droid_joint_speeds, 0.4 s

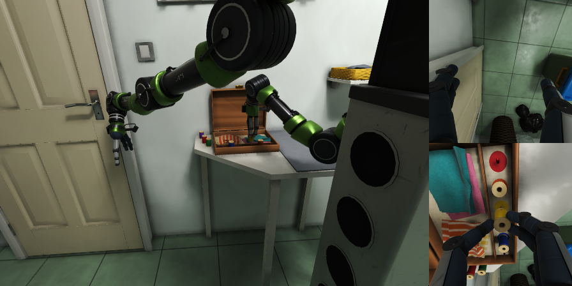R joints -37 30 95 -23 -90 -150, 572 96 869, 0 1 -100, -100 0 0, 17, tips 0 -17 145, 12 17 146, -12 17 147. L joints 42 64 21 -28 -115 -47, 529 683 818, 0 0 -100, -100 0 0, 126, tips 0 75 145, 12 -74 147, -12 -74 147. Torso joints 494. Base. Camera -313 316 1200, 92 -5 -39, -7 -100 -4

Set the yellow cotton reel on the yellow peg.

[-0.01, 0.00, -0.07, -0.02, 0.03, 0.03, 0.99, 0.000, 0.000, 0.000, 0.000, 0.000, 0.000, 0.000, 0.000, 0.000, 0.00, 0.00, 0.00, 0.00, 0.00, 0.00, 0.00, 0.000, 0.000, 0.000, 0.000, 0.000, 0.000, 0.000, 0.000, 0.000, 0.000, 0.000, 0.000, 0.000]
